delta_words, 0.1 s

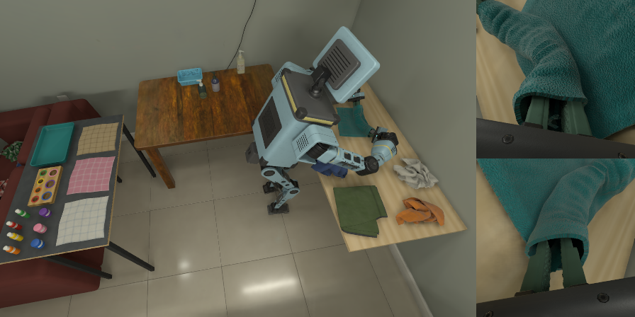R 857 1360 1087, -10 62 78, 25 -74 62, 13. L 823 1363 1302, 11 62 -78, -43 74 52, 13. Base. Camera 2207, -3 83 55, 100 4 0

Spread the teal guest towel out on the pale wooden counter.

R right 1 up 5 near 9 tipaway 0 L left 1 up 5 away 8 tipaway 0
